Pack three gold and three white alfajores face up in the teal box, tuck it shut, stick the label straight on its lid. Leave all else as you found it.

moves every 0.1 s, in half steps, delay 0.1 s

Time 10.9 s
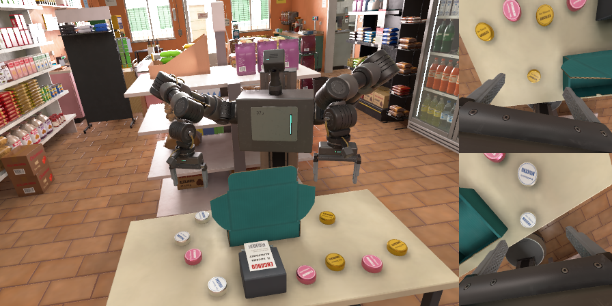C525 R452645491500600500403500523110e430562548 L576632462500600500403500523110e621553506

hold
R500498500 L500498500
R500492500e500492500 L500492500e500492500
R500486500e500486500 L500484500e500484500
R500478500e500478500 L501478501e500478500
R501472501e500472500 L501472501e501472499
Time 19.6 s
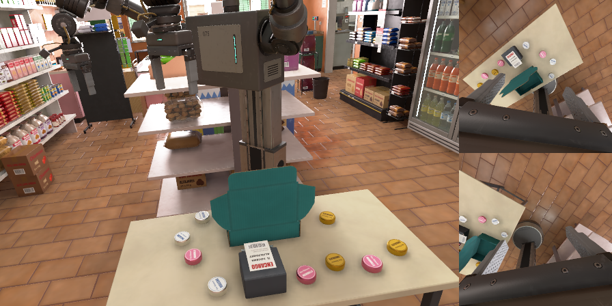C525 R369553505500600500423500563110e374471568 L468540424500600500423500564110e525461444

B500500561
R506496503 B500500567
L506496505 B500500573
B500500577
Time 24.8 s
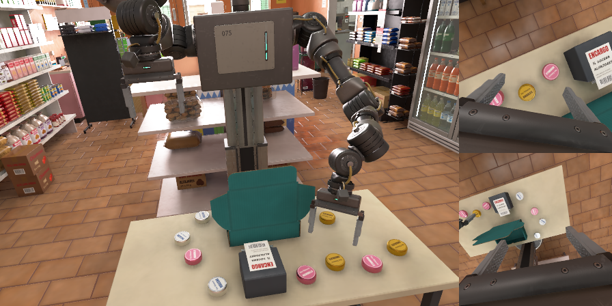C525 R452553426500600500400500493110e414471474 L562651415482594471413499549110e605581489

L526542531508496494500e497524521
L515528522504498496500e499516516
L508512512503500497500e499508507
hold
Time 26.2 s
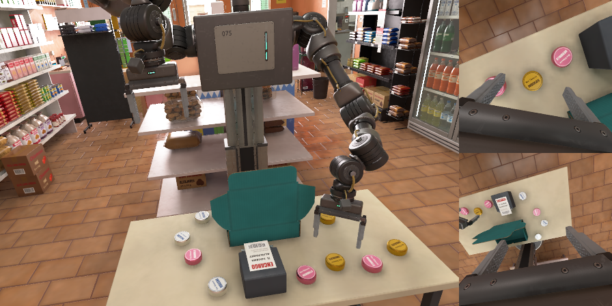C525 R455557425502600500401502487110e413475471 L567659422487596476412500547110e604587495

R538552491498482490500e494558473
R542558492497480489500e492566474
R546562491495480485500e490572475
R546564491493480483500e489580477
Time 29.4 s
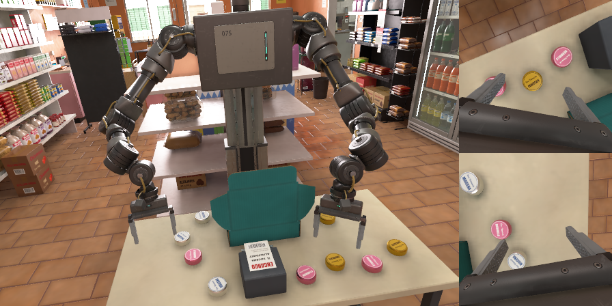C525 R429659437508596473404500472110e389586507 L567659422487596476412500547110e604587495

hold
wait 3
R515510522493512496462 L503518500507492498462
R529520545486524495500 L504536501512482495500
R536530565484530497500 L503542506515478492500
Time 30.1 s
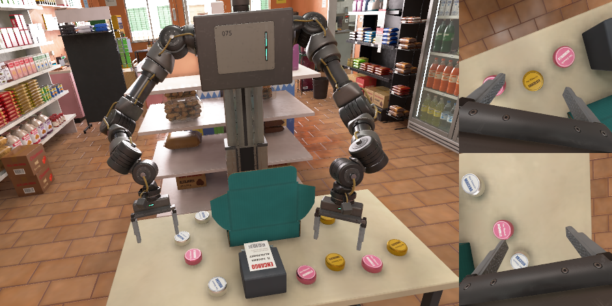C525 R431661440508595470402501478110e389587509 L568662421489597479410499543110e603586494

R541532572486536501500 L503540511515478492500
R545530578496538502500 L502538510510486495500
R542526576504534501500 L502534504504494498500
R527528548506522500500 L501520501
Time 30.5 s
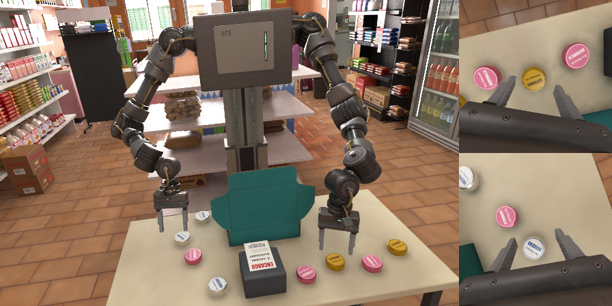C525 R440667455499593463400500504072e391595525 L568671423495599486405500532072e595586490

R514532523506512500500 L503506500
R503524508
hold
hold
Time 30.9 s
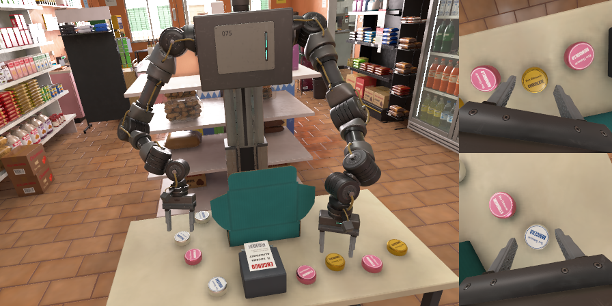C525 R443672460496594466401500512072e395599529 L568672423495599487405500531072e594586490

hold
L501518501500500500497
L500536500
L500542500
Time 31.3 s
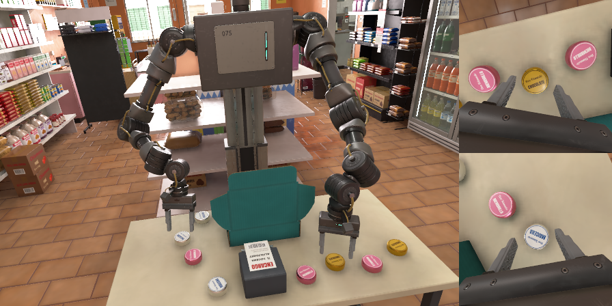C525 R443672460496594466401500512072e395599529 L569675424495599487405500531072e594586490

L499538499500500500497
L500528500
L499518501499500499497
hold
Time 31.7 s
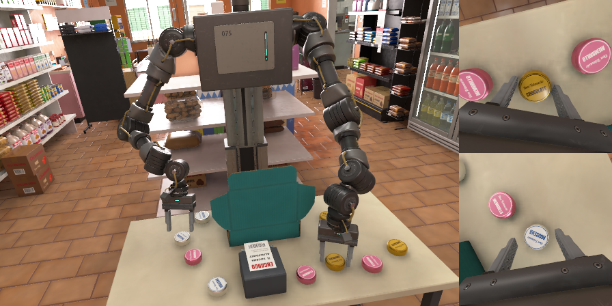C525 R443672460496594466401500512072e395599529 L568682423495599487405500531063e588585488

L500502500500500500497
hold
L500500500500500500497
hold
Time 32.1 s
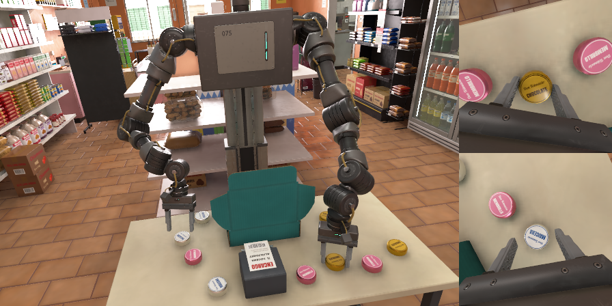C525 R443672460496594466401500512072e395599529 L568683423496599487405500531058e587585488

L501494501501498499497
L509466508510496492500
L522438514515492486500
L544440523506476487500
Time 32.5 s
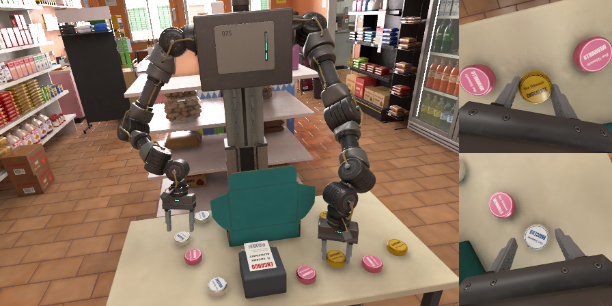C525 R443672460496594466401500512072e395599529 L569678424500600491404502529058e588585488

L564460531491460489500
L576476539482452490500
L576482539480450493500
L571484537478450494500
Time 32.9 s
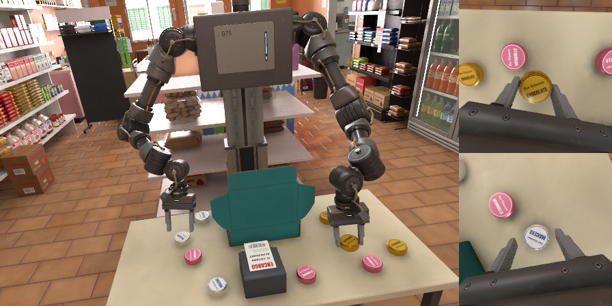C525 R443672460496594466401500512072e395599529 L583670431511598486401511500058e601590497

L564484539476450494500e555528576
L551482548476450497500
L533480562474452498500
L497478581476460503500
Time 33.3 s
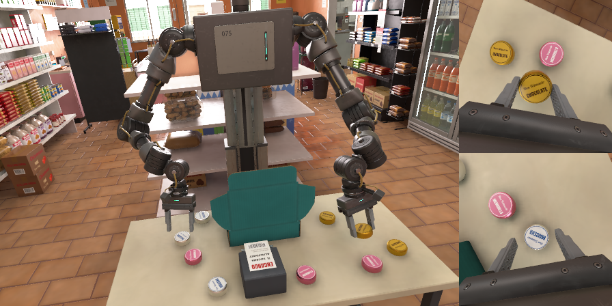C525 R443672460496594466401500512072e395599529 L595666440521594475408510462058e613597514

L461476594478468507500
L431478591481480510500
L414482587485490511500
L402484582489496512500
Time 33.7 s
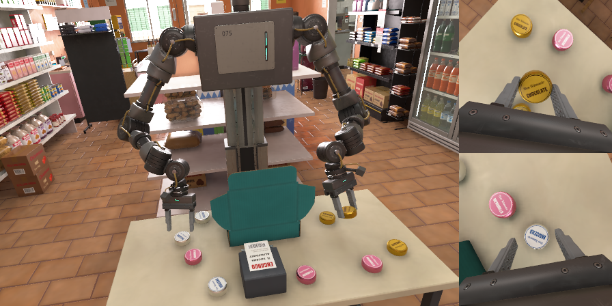C525 R443672460496594466401500512072e395599529 L586661459522591464418498443058e617604536

L402486576491500513500
L398488572492500512500
L393490568495498512500
L384492557501498511500e446524491
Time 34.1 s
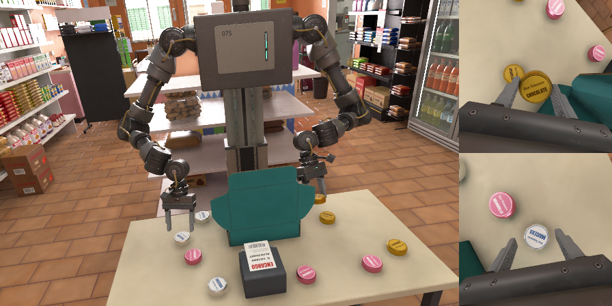C525 R443672460496594466401500512072e395599529 L564658476514590459419486442058e619604540

L379496545508496510500e404544511
L374502529516492509500
L375508511523490507500
L378512495529490504500
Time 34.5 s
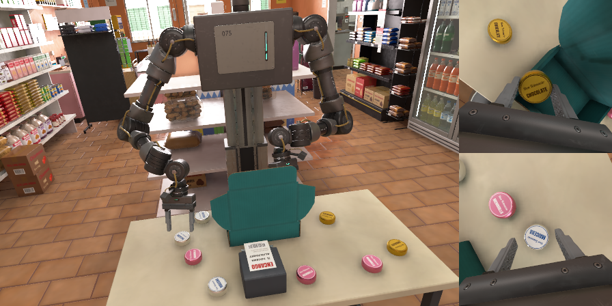C525 R443672460496594466401500512072e395599529 L539658484510594466423485437058e602611541

L386512483530490503500
L408510482526490502500
L433508485520492502500
L464504492511496502500
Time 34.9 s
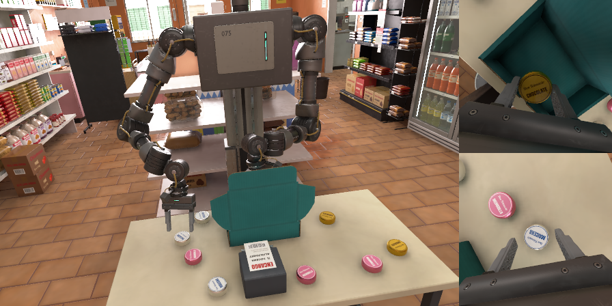C525 R442672460496594466401500512072e395599529 L516661482510599487429498430058e570614540

L490500499
hold
hold
R500518500500500500497 L500520500
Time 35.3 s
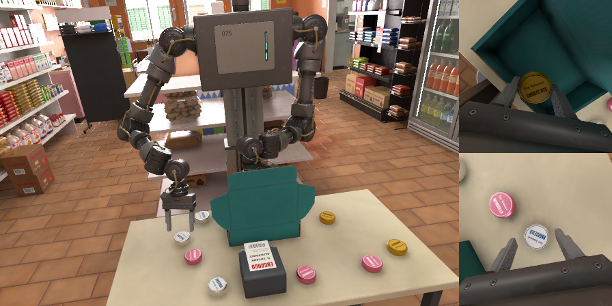C525 R443672460496594466401500512072e395599529 L514661481509599490429500429058e564613538

R501536499 L500544500
R501542499 L503558500
R501538501499500499497 L501564499
R501526501499500499497 L500560500
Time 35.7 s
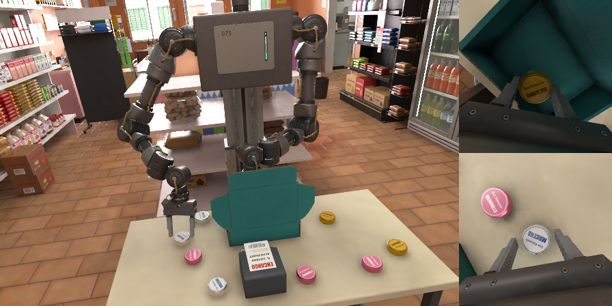C525 R443679460496594466401500512067e395599528 L514670481510599490429500429058e567613536

R500518500500500500497 L500552500
R500508500500500500497 L500538500500500500500
R499502501500500500497 L501524501
R500500500500500500497 L501512501
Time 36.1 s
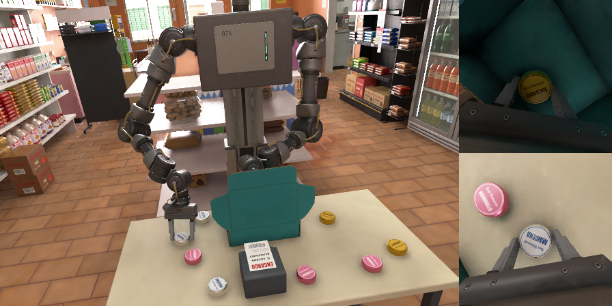C525 R443683460496594466401500512061e396600528 L514681481510599490429500429058e569612531

R501500501500500500497
R501498501500500500497
R500498500500500500497
L500500500500500500514
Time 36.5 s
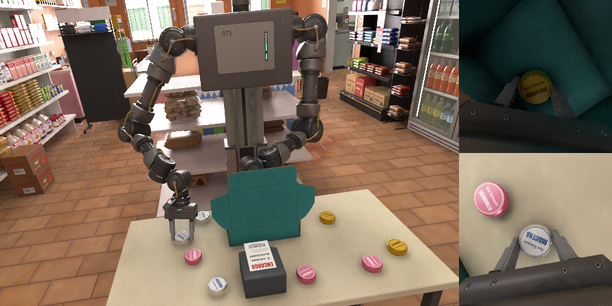C525 R443683460496594466401500512058e396600528 L514682481510599490429500429058e569612531

R500500500500500500497 L500498500
R503494500499500501500 L500492500
R510464501494500503500 L499466501
R521430503490502505500e486492504 L501436501497500500500
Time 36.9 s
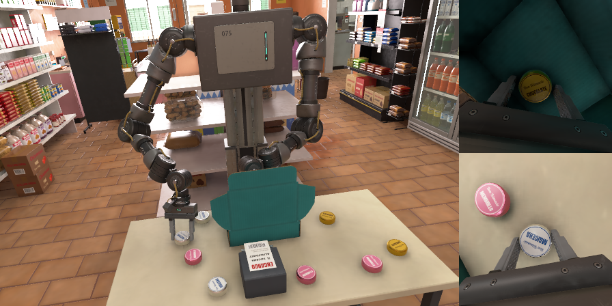C525 R443681460495594466401500512058e396600528 L514680481510599490429500429072e569612531

R553420510489506503500 L514412499496502499500
R586426515492510503500 L536406502494508497500e498510541
R609438520494514503500 L570426503494518497500e517512553
R616450518499518501500 L601454502494526495500
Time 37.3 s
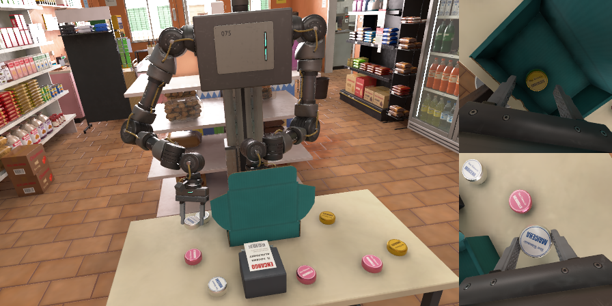C525 R457665462491591460402498518058e399601529 L518662481509599486426498433072e569614538

R621462518503524497500 L616474500497532494500
R623476516505528494500 L617486498498534496500
R624488509507528495500 L616500494500534494500
R625496505507526495500 L614510490501534493500
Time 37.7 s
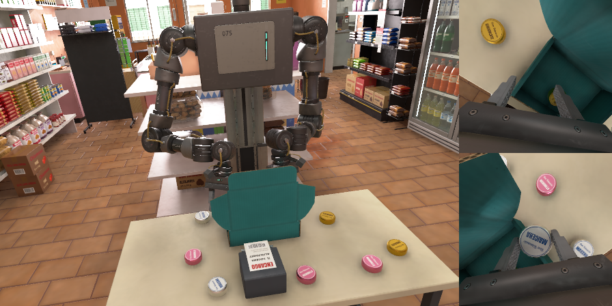C525 R483658466486592464406500535058e419609523 L543657481508598482412498452072e577616552

R625504499506520497500 L614520487498534493500
R617510495503516497500 L613528488491534495500
R596510495503512497500 L604538489484532497500
R572508498501508499500 L589546491480528498500
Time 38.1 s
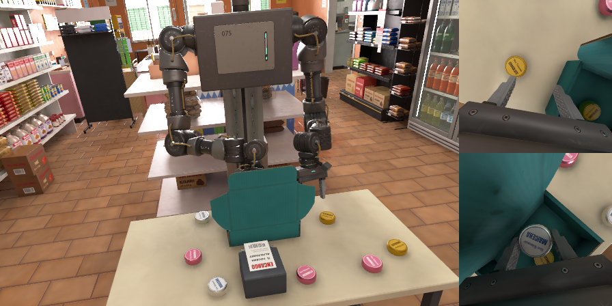C525 R508660465483594469413500549058e444610514 L567662478507597476403501475072e585615560

R538504499 L559548497484520499500e665452493
R511502499 L534546501490510499500e607460489
R497500497501500499500 L510528501496504499500e548480492
Le515494495
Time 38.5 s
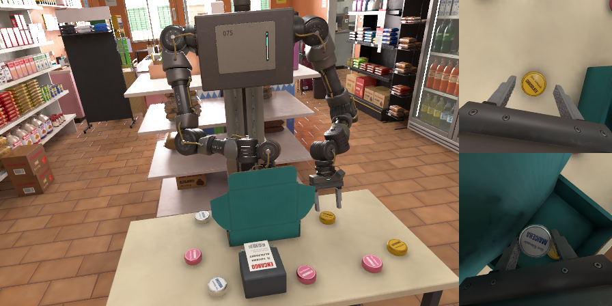C525 R516661465482594470414500551058e454608511 L579672477504594466401500488072e614608560

hold
hold
L503500500
hold
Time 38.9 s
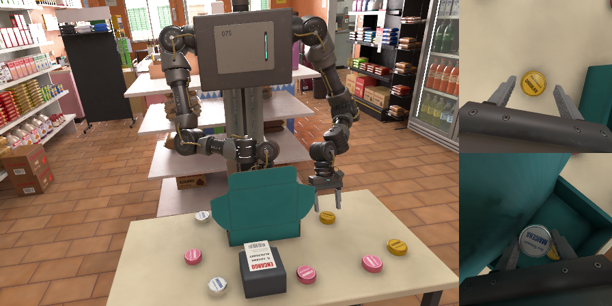C525 R515660465482594471414500551058e454608512 L578672477504594466401500488072e616607559

L500500500
hold
hold
hold
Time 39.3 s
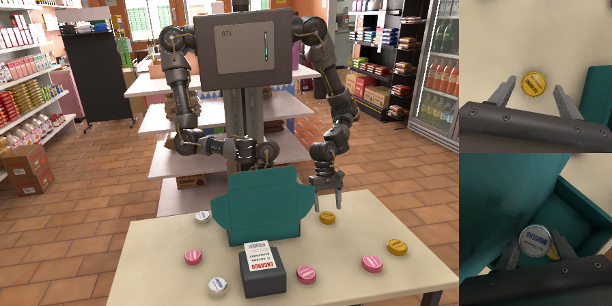C525 R515661465483594471414500551058e454608512 L578672477504594466401500488072e616607559

R500522500 L501518501500500500497
R500544500 L500536500
R499558499 L501540499
R501564499 L500538500500500500497
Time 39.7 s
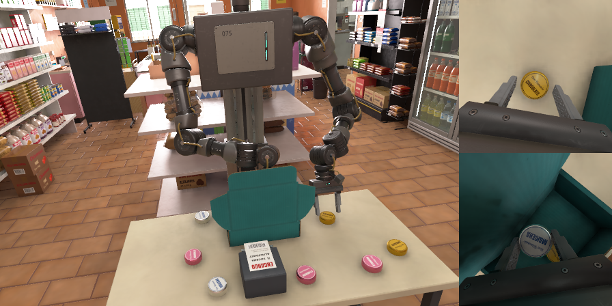C525 R515667465482594471414500551058e454608511 L578677477504594466401500488069e617606558

R500560500 L499528501
R499550501 L499516501499500501497
R499538501 L500508500
R501526501 L500502500500500500497
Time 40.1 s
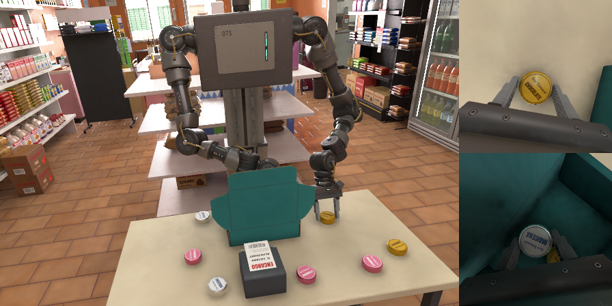C525 R515679464482594471414500551058e456608510 L578683477504594466401500488063e618606556

R501512501
L500500500500500500497
hold
L499500501500500500497
hold
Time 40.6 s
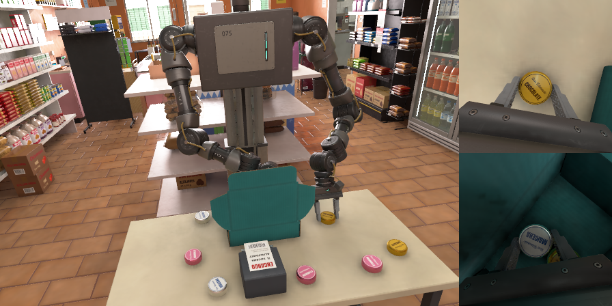C525 R515682465483594471414500551058e457607510 L578683477504594466401500488058e618606556

hold
hold
L497500500
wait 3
R500500500500500500514
hold
R500498500
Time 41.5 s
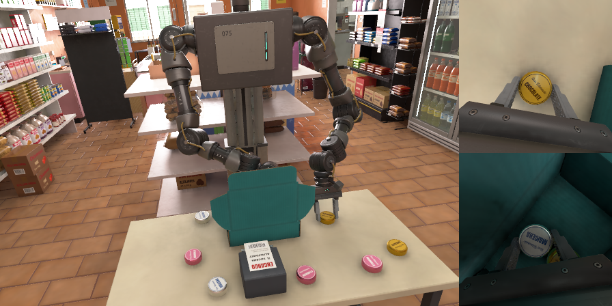C525 R515682465482594471414500551058e457607510 L578683477504594466401500488058e618606556

hold
hold
hold
R500482500501498499500 L497484500500496500500
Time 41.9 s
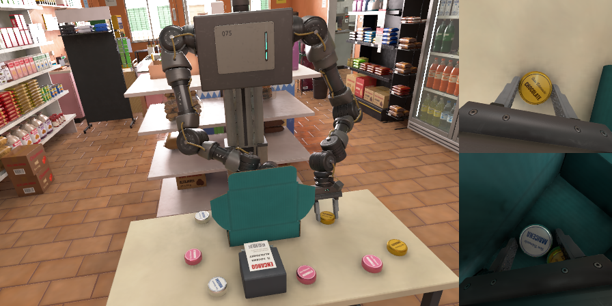C525 R515681465482594471414500551072e457607510 L578683477504594466401500488058e617606556

R501450501506492497500 L493454499500490500500
R493422502510484498500 L486442498500476500500
R475408501508480500500 L477454496500460500500
R440420497507476501500 L468470493501452501500
